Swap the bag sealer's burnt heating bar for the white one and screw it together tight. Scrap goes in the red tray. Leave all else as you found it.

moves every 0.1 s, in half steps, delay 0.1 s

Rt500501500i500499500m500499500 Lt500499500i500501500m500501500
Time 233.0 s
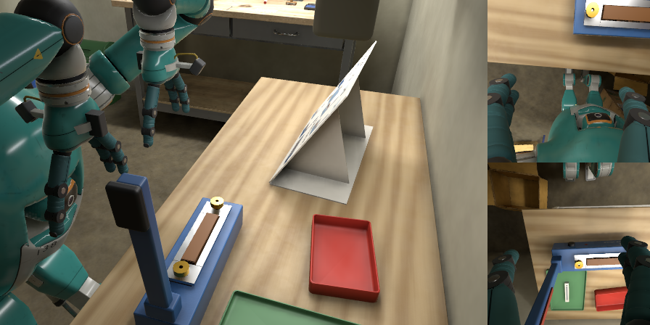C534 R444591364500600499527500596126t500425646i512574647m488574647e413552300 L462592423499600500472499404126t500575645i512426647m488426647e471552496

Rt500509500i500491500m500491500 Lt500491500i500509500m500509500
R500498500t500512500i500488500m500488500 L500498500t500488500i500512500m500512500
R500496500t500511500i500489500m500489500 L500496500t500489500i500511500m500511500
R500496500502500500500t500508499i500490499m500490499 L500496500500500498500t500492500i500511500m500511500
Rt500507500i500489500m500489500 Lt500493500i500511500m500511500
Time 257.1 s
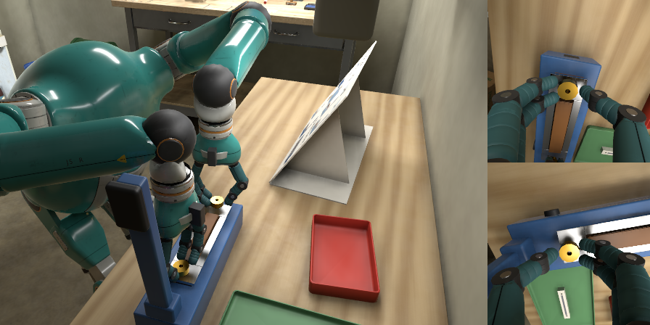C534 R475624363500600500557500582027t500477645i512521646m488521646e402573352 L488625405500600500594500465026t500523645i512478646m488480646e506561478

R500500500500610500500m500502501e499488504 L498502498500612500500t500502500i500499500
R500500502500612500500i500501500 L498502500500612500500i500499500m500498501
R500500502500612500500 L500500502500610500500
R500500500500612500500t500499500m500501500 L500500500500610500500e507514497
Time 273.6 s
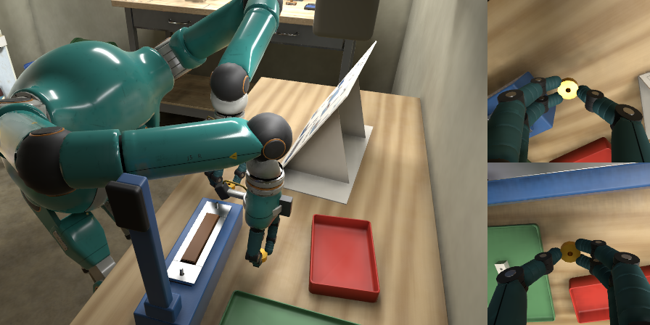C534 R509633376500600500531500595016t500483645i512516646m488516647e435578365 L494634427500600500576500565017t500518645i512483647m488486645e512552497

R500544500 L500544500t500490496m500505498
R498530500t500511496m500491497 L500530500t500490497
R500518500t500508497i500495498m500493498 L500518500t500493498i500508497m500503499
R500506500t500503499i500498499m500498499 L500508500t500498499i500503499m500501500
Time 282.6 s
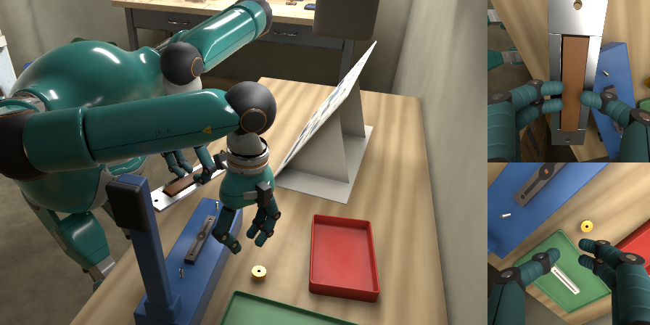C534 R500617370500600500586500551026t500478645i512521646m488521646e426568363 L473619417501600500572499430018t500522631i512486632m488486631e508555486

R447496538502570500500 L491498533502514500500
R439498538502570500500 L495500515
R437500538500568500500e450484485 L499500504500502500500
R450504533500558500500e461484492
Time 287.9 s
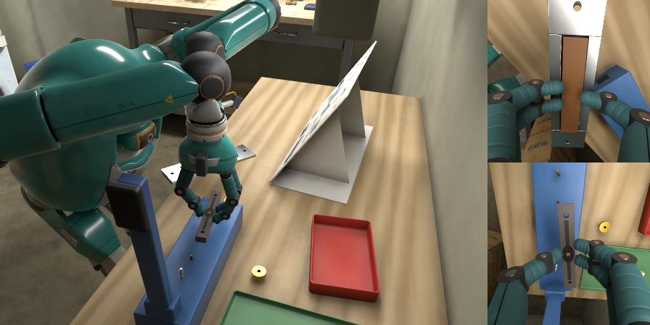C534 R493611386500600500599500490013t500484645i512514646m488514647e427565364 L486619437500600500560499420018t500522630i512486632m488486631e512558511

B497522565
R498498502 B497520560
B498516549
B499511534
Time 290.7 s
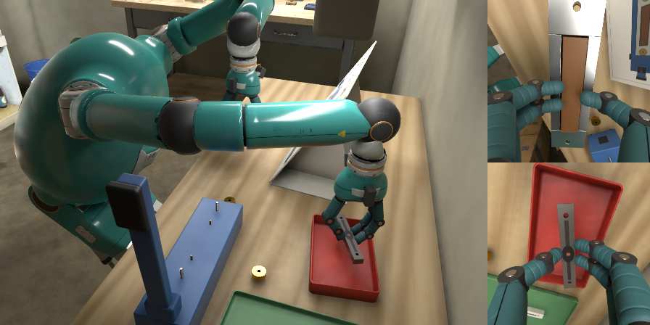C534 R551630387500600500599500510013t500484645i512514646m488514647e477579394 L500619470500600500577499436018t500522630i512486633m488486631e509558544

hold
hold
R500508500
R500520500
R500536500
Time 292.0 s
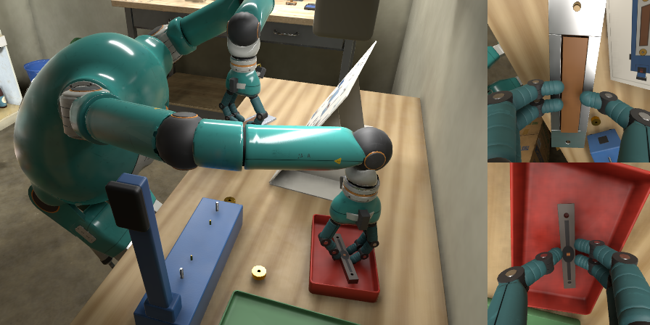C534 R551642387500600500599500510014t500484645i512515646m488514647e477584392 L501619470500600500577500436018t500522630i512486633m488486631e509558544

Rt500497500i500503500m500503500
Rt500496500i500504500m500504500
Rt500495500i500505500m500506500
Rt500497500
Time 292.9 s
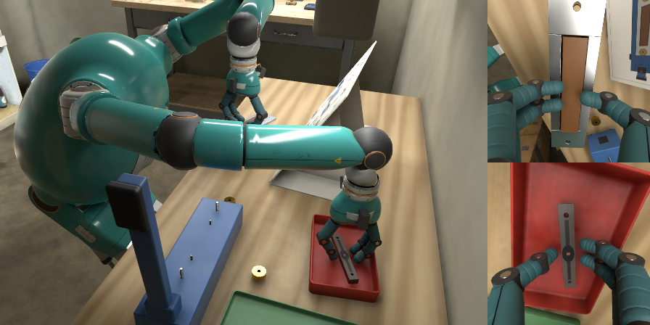C534 R551642387500600500599500510027t500477645i512521646m488522647e477584392 L500619470500600500577500436018t500522630i512486633m488486631e509558544

R500476500
R498458500
R495448495500496500500
R486450477500484500500e492476498
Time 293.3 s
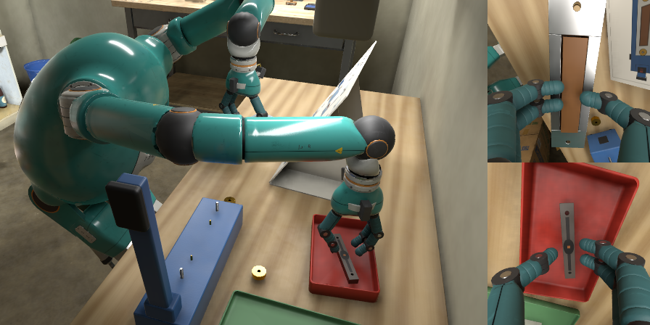C534 R551636387500600500599500511027t500477645i512521646m488522647e477582392 L501619470500600500577500436018t500522630i512486633m488486631e509558544

R477462454500472500500e484482488
R465480433500458500500e474488476
R456496417500448500500
R451502410500444500500
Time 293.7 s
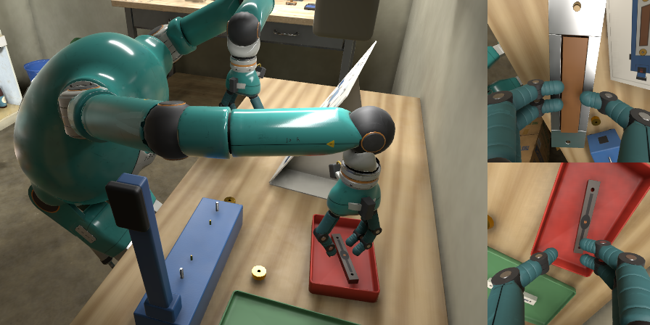C534 R543629373500600500592500540027t500477645i512521646m488522647e471579388 L500619470500600500577499436018t500522630i512486633m488486631e509558544

R452504408500442500500
R452504408500440500500
R450504408498440500500
R451504410498442500500
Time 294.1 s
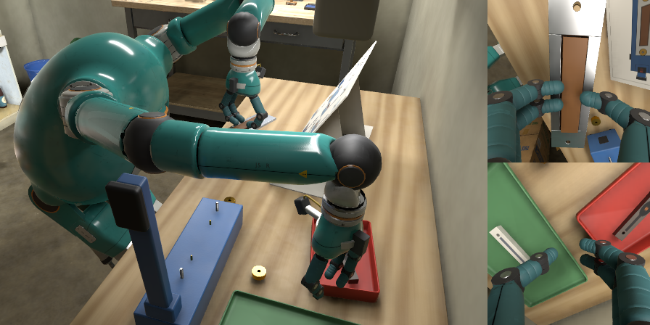C534 R533630353500600500565500576027t500477645i512521646m488522647e465581382 L501619470500600500577499436018t500522630i512486633m488486631e509558544

R453504413500444500500
R460510428500452500500
R469518444500462500500
R483518466498476500500
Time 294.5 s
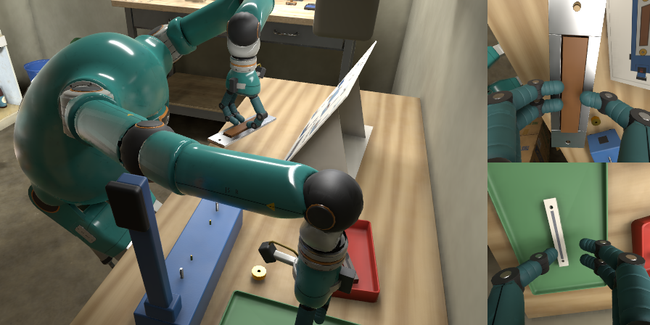C534 R524632336500600501535499594027t500477645i512521646m488522647e466584382 L500619470500600500577499436018t500522630i512486633m488486631e509558544

R495516487498490500500
R499508496
hold
hold
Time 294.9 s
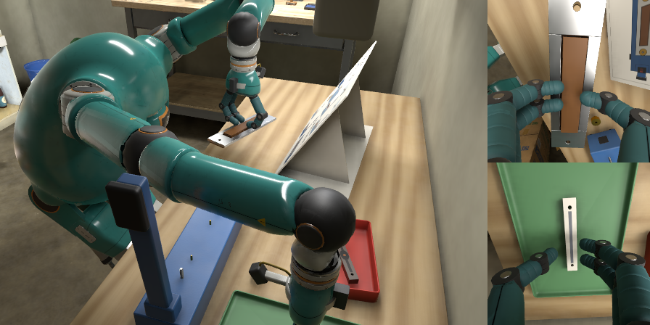C534 R523634334500600500531500595027t500477645i512521646m488522647e466585382 L500619470500600500577499436018t500522630i512486633m488486631e509558544

R498510502
R495522505
R493530505
R495532505t500504500i500496500m500495500e479500485
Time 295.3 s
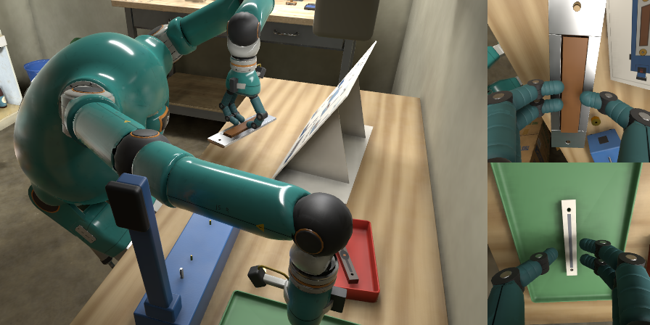C534 R522638335500600500531500595027t500477645i512521646m488522647e461586378 L500619470500600500577499436018t500522630i512486633m488486631e509558544

R497526504t500511500i500490500m500489500e488500491
R500516502t500503499i500498499m500497499
R500508500500498500500t500502500i500498500m500497500
Rt500502499i500499499m500498499
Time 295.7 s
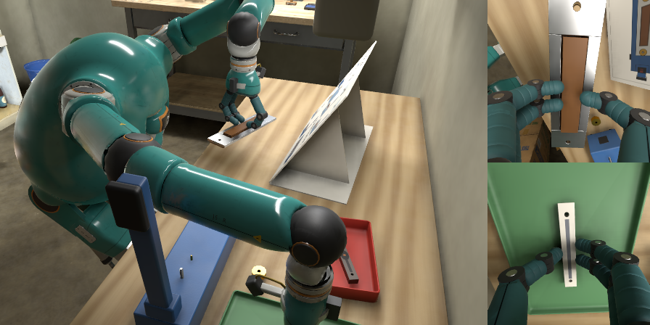C534 R522642336500600500530500595017t500483645i512517646m488517646e460587377 L500619470500600500577499436018t500522630i512486633m488486631e509558544

Rt500507498i500495499m500494498
R500500500500502500500t500510497i500492498m500491497
Rt500511496i500491497m500491497
R500498500500498500500i500492498
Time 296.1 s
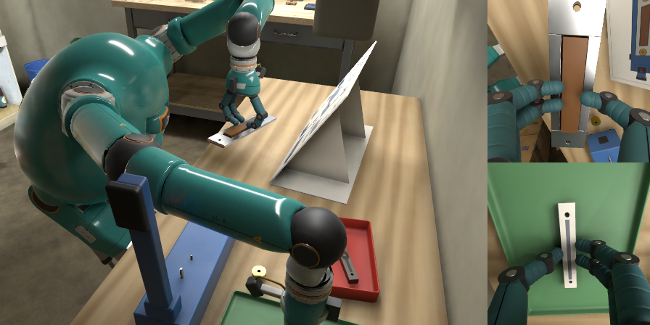C534 R522642336500600500531500595014t500485645i512515646m488515646e460587377 L500619470500600500577499436018t500522630i512486633m488486631e509558544

R500496500500498500500
R500492500500502500500
R500486500
R500480500 Lm500511492
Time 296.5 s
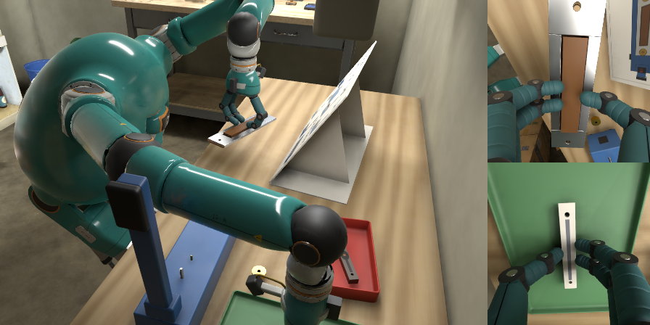C534 R522641336500600500531500595013t500485645i512515646m488515646e460586377 L501619470500600500577500436018t500522630i512486633m488486631e509558544

R500470500
R500462500
R500456502
R500456502
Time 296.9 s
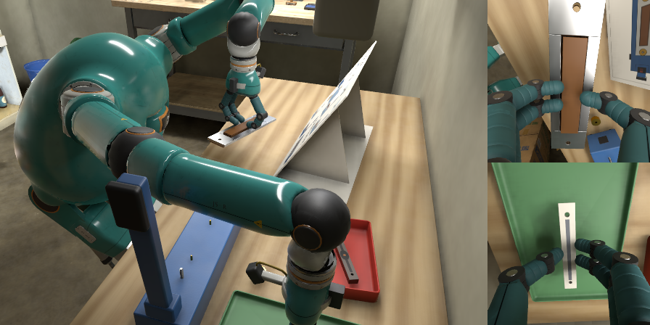C534 R522634336500600500531500595013t500485645i512515646m488515646e461584378 L500619470500600500577500436018t500522630i512486633m488486631e509558544

R500470502
hold
hold
hold
hold
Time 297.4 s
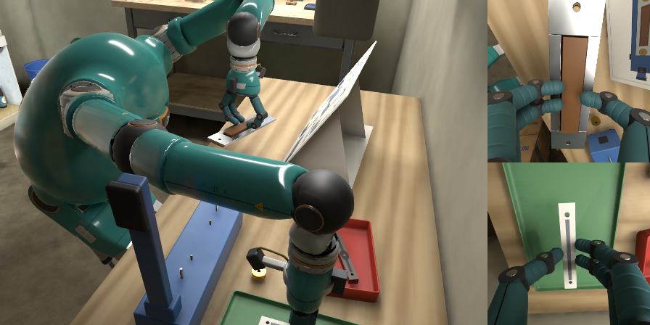C534 R522629336500600500531500595013t500485645i512515646m488515646e463582380 L500619470500600500577500436018t500522630i512486633m488486631e509558544

R499498514500506500500 L501498504
R497494532500512500500 L503498507
R494490556500522500500 L502500511
R490488578500530500500 L503500515500498500500
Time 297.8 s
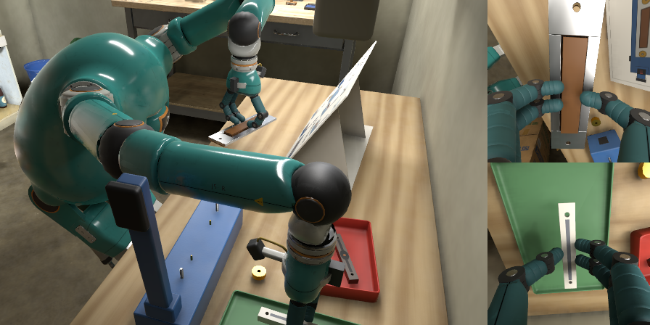C534 R521628343500600499540501592013t500485645i512515646m488515646e455580376 L501619471500600500577499436018t500522630i512486633m488486631e509558546

R489486594500534500500e443476480 L505500517
R489486602502538500500 L504498519
R490486608502542500500 L506498520500498500500
R487486610502542500500 L506500520
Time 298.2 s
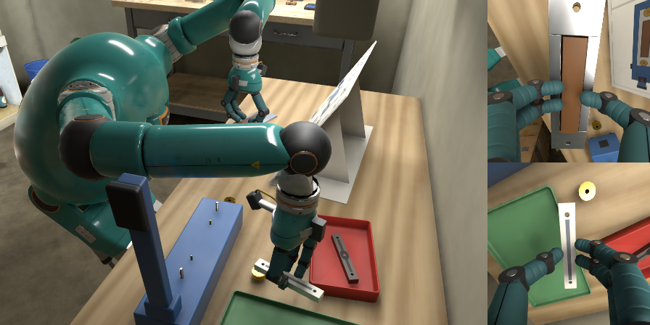C534 R518626365500600499564501577013t500485645i512515646m488515646e445576372 L502619475500600500578499437018t500522630i512486633m488486631e510558550

R487484610502542500500 L506500520
R489484610502542500500 L506498520500498500500
R489486610502542500500e505484507 L504498519
R489486612502542500500 L506498520
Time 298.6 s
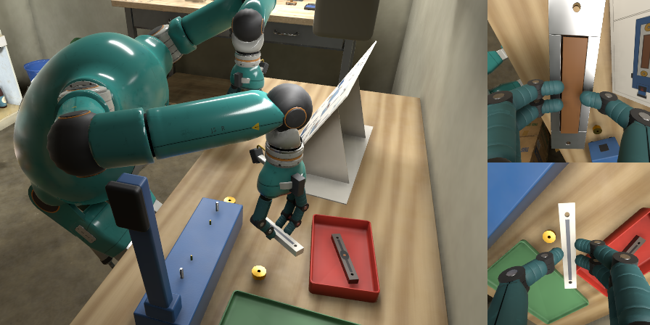C534 R515623389500600500585500553013t500485645i512515646m488515646e444574373 L503619479500600500579499438018t500522630i512486633m488486631e511558554

R489486610500542500500 L506500520502498500500
R489486610502542500500 L506500520
R488486606502542500500 L504500519
R489488602502540500500e532478523 L505498517
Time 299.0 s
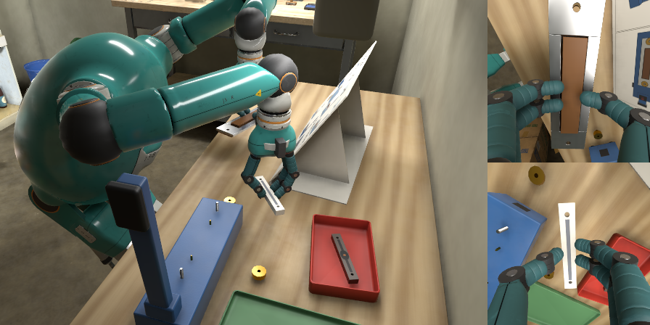C534 R513620413500600499597500524013t500485645i512515646m488515646e449571376 L504619484500600500579500439018t500522630i512486633m488486631e511558558

R491490582502532500500 L503498515500498500500
R495492554502520500500 L502498511
R496496528500510500500i500491497m500492498
R498498510500504500500 L502500500
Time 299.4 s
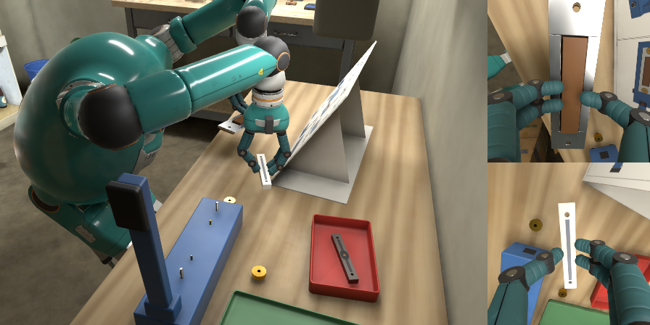C534 R511618426500600500600500508013t500485645i512515646m488515646e454568380 L505619486500600500580500440018t500522630i512486633m488486631e511558561

hold
L500498500
hold
hold
B500499498
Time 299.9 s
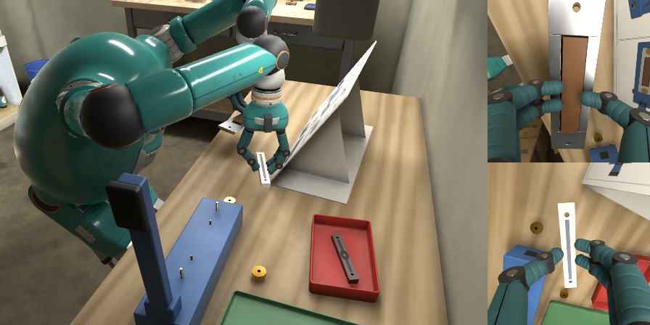C534 R511618426500600500600500507013t500485645i512515646m488515647e454568380 L505619486500600500580500440018t500522630i512486633m488486631e511558561

B501496488
B501491472
B501485456
B502481444
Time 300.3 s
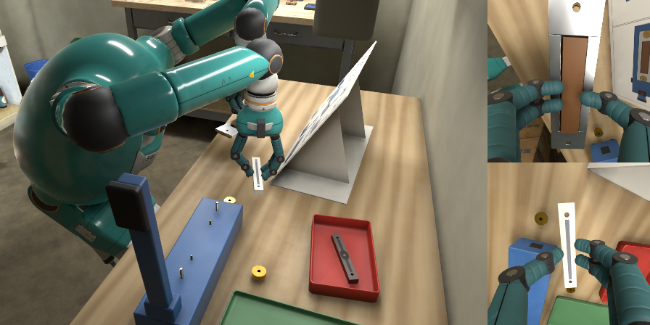C534 R504618415500600500600500500013t500485645i512515646m488515647e443568373 L503619475500600500575500434018t500522630i512486633m488486631e514558549

B502479437
B502478434
B501479436
B501481444
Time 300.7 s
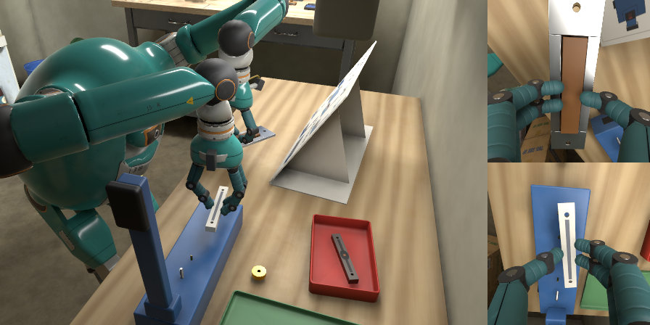C534 R483618387500600500598500480013t500485645i512515646m488515647e415568358 L493619447500600501560500420018t500522630i512486633m488486631e519558517

B501485457
B501491472
B501497488
hold
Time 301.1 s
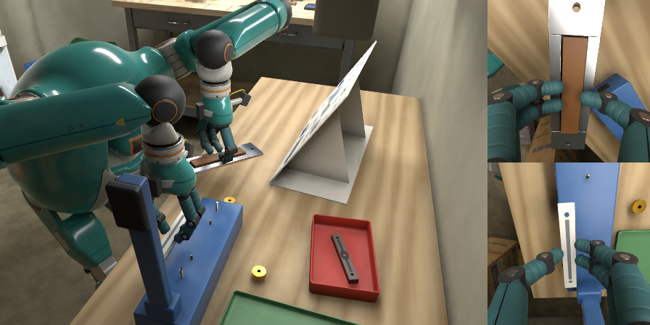C534 R470618376500600500596500471013t500485645i512515646m488515647e400568353 L486619434500600501553500415018t500522630i512486633m488486631e519558502

hold
hold
hold
R508498512500498500500
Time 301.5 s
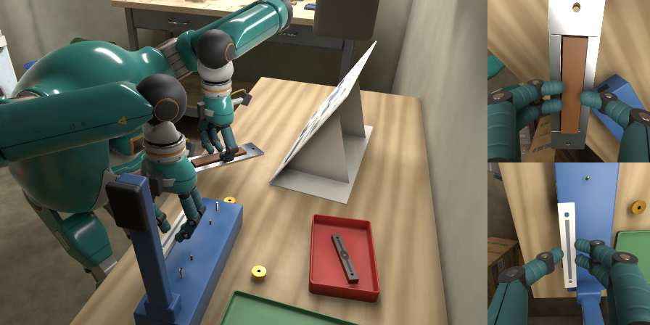C534 R471618377500600500596500471013t500485645i512515646m488515647e401568354 L487619435500600500553500415018t500522630i512486633m488486631e519558502

R519498528
R524504540500498500500
R524512540
R517516528
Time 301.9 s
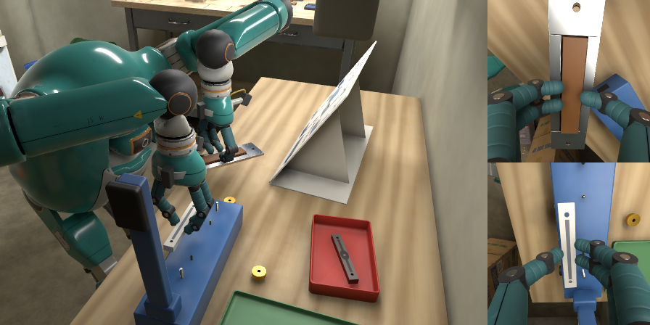C534 R475619384500600500596500473013t500485645i512515646m488515647e407567355 L487619435500600500553500415018t500522630i512486633m488486631e519558502

R508516512
R502510502
hold
hold
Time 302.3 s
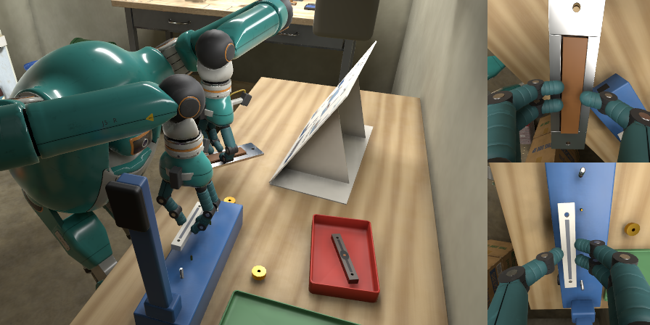C534 R476621385500600500596500473013t500485645i512515646m488515647e409568355 L487619434500600500553500415018t500522630i512486633m488486631e519558502

R507502497
R515508497
R521512496
R524516495500498500500
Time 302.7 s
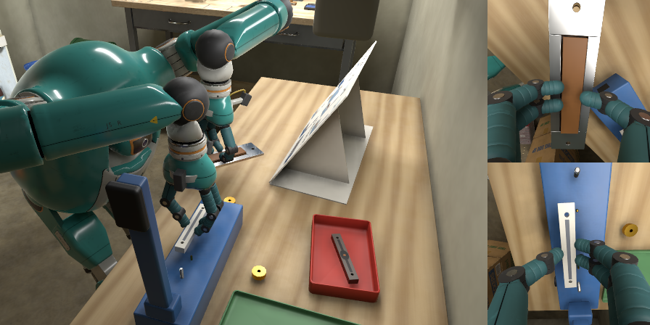C534 R479623385500600500596500473013t500485645i512515646m488515647e411568356 L487619434500600500553500415018t500522630i512486633m488486631e519558502

R515518495
R506520499
R502518500
R500514500t500509497i500491496
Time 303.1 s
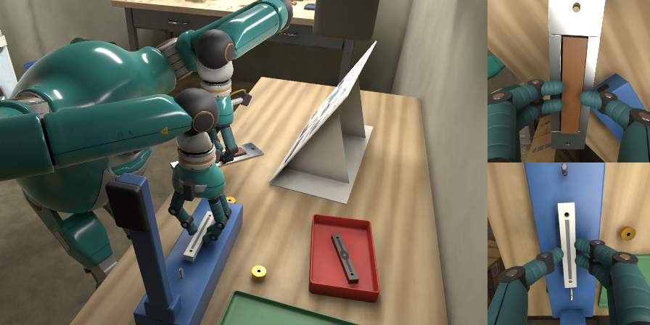C534 R482627384500600500596500473013t500485645i512515646m488515647e413570355 L487619434500600500553500415018t500522630i512486633m488486631e519558502

R500510500
R500508500e498494502
Re498494502
hold
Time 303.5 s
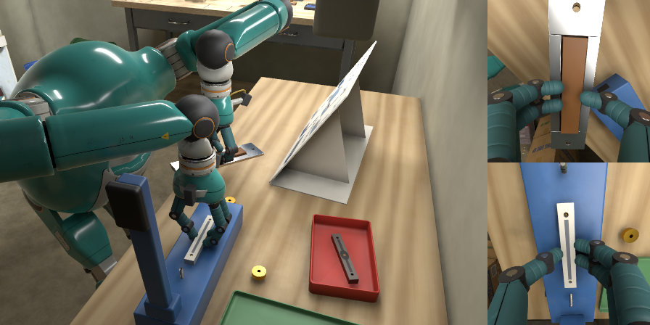C534 R482629384500600500596500474013t500484645i512514646m488515647e413570356 L487619435500600500553500415018t500522630i512486633m488486631e519558502

hold
R498502500t500508497i500494498m500495498
Rt500503499i500498499m500498499
Rt500499500i500501500m500501500
Rt500498500i500502500m500502500
Rt500496500i500503500m500503500
Rt500495500i500504500m500504500
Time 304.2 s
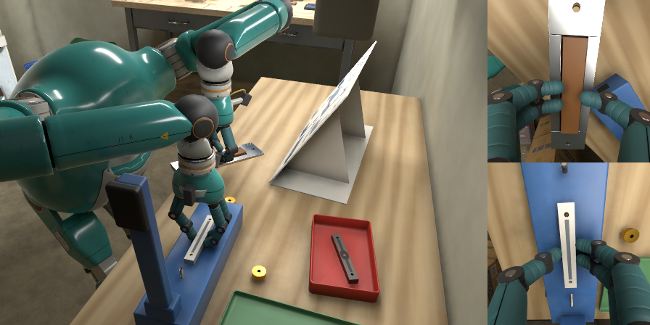C534 R481629384500600500596500474018t500482645i512517646m488517647e413570355 L487619434500600500553500415018t500522630i512486633m488486631e519558502

Rt500494500i500506500m500507500
Rm500507500
Rm500506500
Rm500504500 Lt500488493m500511494
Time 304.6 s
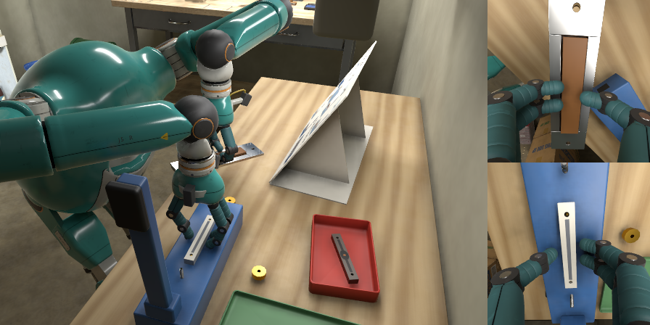C534 R481629384500600500596500473029t500477645i512522646m488523647e413570355 L487619434500600500553500415018t500522630i512486633m488486631e519558502

R500498500m500501500
R500492500m500499500
R502482500m500498500
R502472500
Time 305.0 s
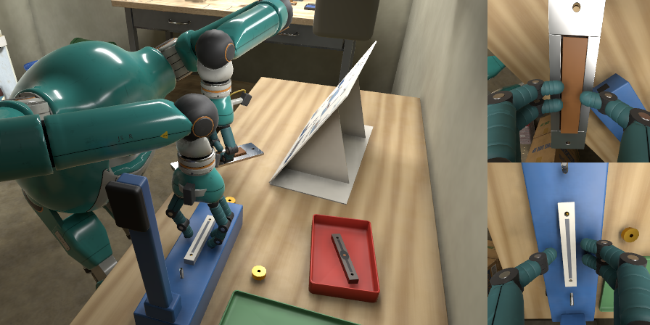C534 R481628384500600500596500473030t500476645i512523646m488524646e413570355 L487619434500600500553500415018t500521630i512486633m488486631e519558502

R500462500
R498458500
R500460500
R500476502
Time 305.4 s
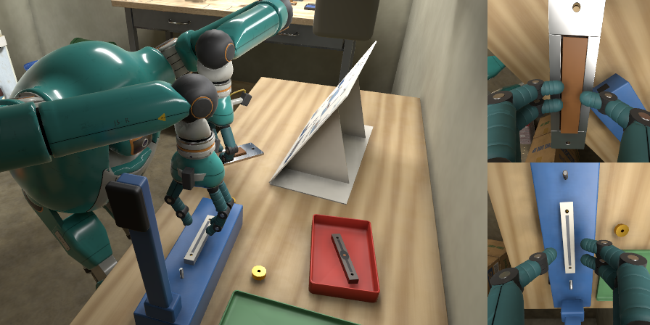C534 R482619384500600500596500473030t500476645i512523646m488523646e413567357 L487619434500600500553500415018t500521630i512486633m488486631e519558502

hold
R500500500
hold
R502500498 L500498498
R509502488 L498498489500494500500
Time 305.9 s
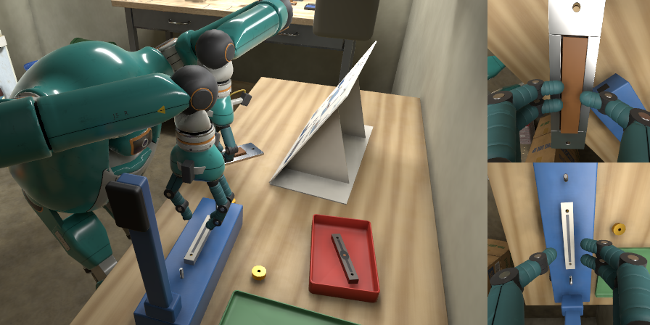C534 R482618384500600500596500473030t500476645i512523646m488523646e413566357 L487619434500600500553500415018t500521630i512486633m488486631e519558502

R520502473 L495496476500486500500
R538504455 L491494457500476500500
R554506438e535508509 L486492442500466500500
R559506431e542504515 L481492435498458500500
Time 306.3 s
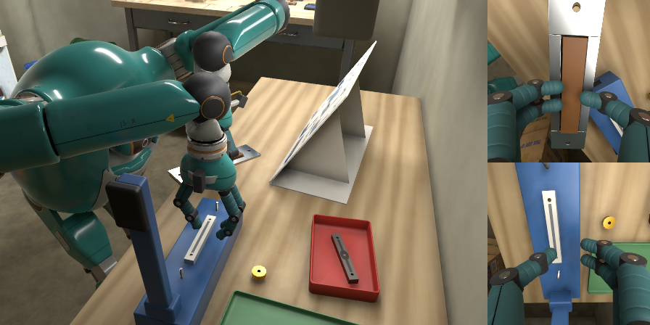C534 R488618377500600500596500473030t500476645i512523646m488523646e416568357 L485618428500600501564500423018t500521630i512486633m488486631e517558497

R557504432 L475492434498456500500
R541502449 L470494439500460500500
R527502467 L463494443498462500500
R513502484 L462496439498468500500
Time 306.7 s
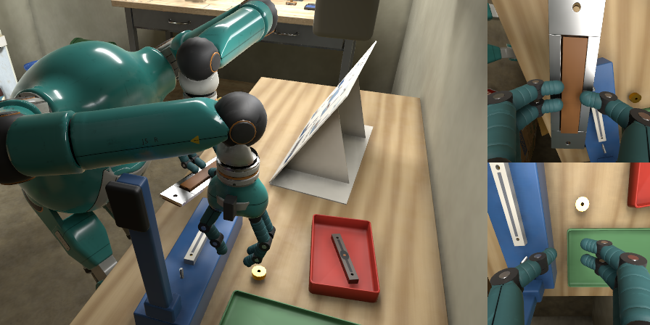C534 R499619363500600500596500474030t500476645i512523646m488523646e426570361 L479617412500600501587500450018t500521630i512486633m488486631e506556482

L463496431498476500500
L465498425500480500500
L467498424500480500500
L471502433498482500500
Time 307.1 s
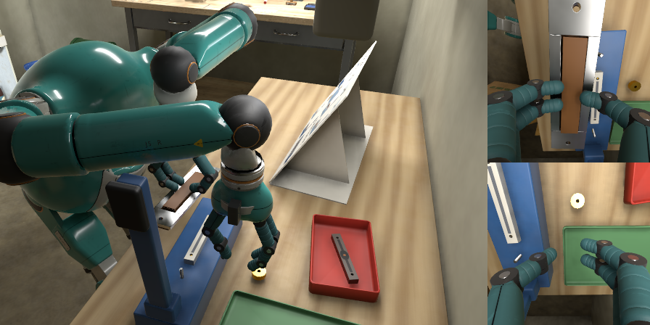C534 R500619363500600500596500474030t500476645i512523646m488523646e426570361 L471616396500600501594500466018t500521630i512486633m488486631e493559467

L478508446498486500500
L487510467
L493510484498498500500
L499506494498498500500
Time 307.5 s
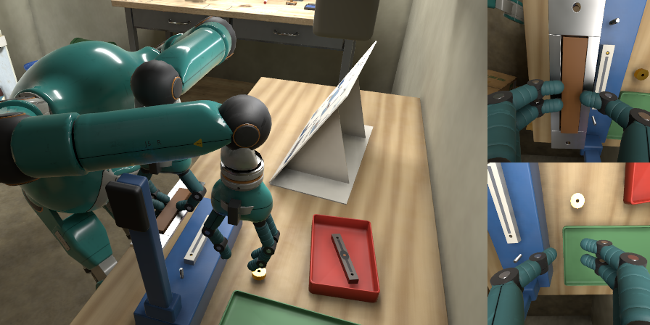C534 R500619363500600500596500474030t500476645i512523646m488523646e426570361 L467618388500600501596500472018t500521630i512486633m488486631e485563461

hold
hold
hold
L513500499
L526502493
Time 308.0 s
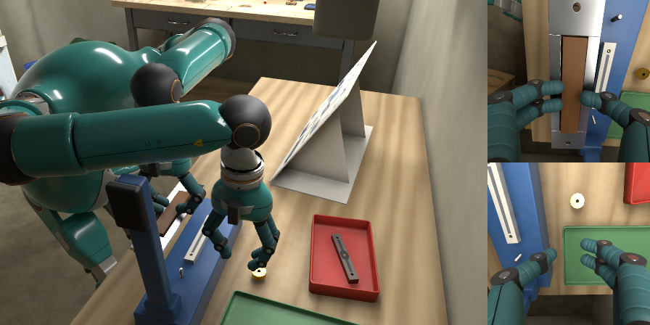C534 R500619363500600500596500474030t500476645i512523646m488523646e426570361 L468619387500600500596500473018t500521630i512486633m488486631e485564460

L543504489
L550506484
L546510487500502500500
L533516490
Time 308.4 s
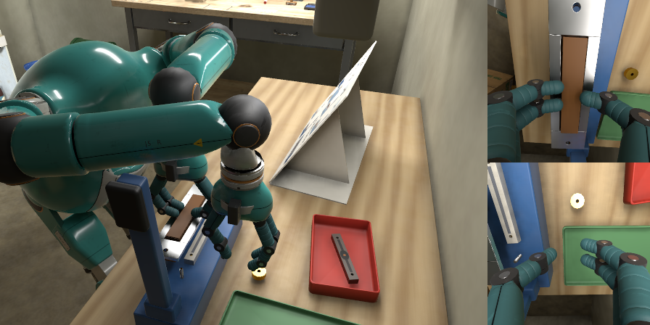C534 R500619363500600500596500473030t500476645i512523646m488523646e426570361 L477620384500600500596500473018t500521630i512486633m488486631e486568459

L517516495500500500500
L505512497
L500508500
hold
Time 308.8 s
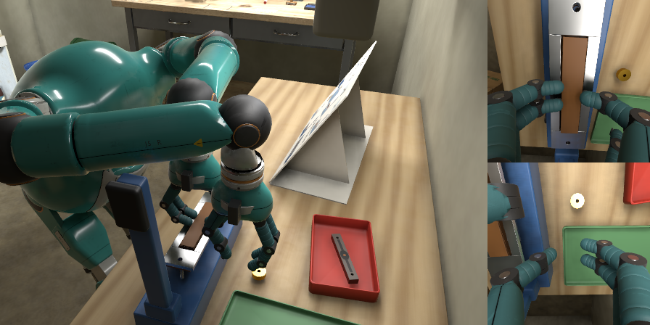C534 R500619363500600500596500473030t500476645i512523646m488523646e426570361 L480623383500600500596500472018t500521630i512486633m488486631e486570458

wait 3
L500500500
L502502498500502500500
L502506498
L500510500
